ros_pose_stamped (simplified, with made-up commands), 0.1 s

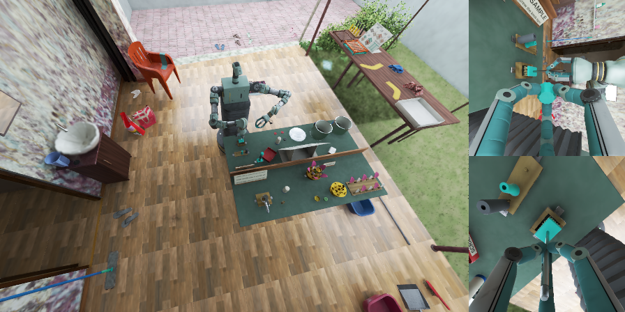R 479 -10 148, 1 2 -100, -98 -18 -2, 2, tips 0 -9 147, 8 4 146, -8 4 147. L 426 171 225, 39 -82 -42, 48 -21 85, 24, tips 0 19 146, 17 -9 146, -19 -11 145. Base. Camera 1392 -296 1570, -44 10 -89, 19 98 2
right_pose: {position: {x: 0.4795, y: -0.0104, z: 0.1475}, orientation: {x: -0.769, y: 0.639, z: 0.003, w: 0.013}}
right_gripper: {position: 0.0023}
right_thumb: {thumb_x: 0.0000, thumb_y: -0.0091, thumb_z: 0.1466}
right_index: {index_x: 0.0081, index_y: 0.0042, index_z: 0.1459}
right_middle: {middle_x: -0.0080, middle_y: 0.0045, middle_z: 0.1467}
left_pose: {position: {x: 0.4259, y: 0.1711, z: 0.2250}, orientation: {x: 0.776, y: 0.327, z: 0.023, w: 0.538}}
left_gripper: {position: 0.0241}
left_thumb: {thumb_x: 0.0000, thumb_y: 0.0193, thumb_z: 0.1456}
left_index: {index_x: 0.0167, index_y: -0.0094, index_z: 0.1456}
left_middle: {middle_x: -0.0188, middle_y: -0.0108, middle_z: 0.1450}
base: {forward: 0.0000, left: 0.0000, turn_left: 0.000}

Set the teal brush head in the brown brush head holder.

right_pose: {position: {x: 0.4797, y: -0.0098, z: 0.1389}, orientation: {x: -0.769, y: 0.639, z: 0.003, w: 0.013}}
right_gripper: {position: 0.0007}
right_thumb: {thumb_x: -0.0020, thumb_y: 0.0051, thumb_z: 0.1387}
right_index: {index_x: -0.0062, index_y: -0.0039, index_z: 0.1369}
right_middle: {middle_x: 0.0093, middle_y: -0.0083, middle_z: 0.1346}
left_gripper: {position: 0.0208}
left_thumb: {thumb_x: -0.0020, thumb_y: -0.0117, thumb_z: 0.1265}
left_index: {index_x: -0.0194, index_y: 0.0124, index_z: 0.1127}
left_middle: {middle_x: 0.0183, middle_y: 0.0111, middle_z: 0.1139}
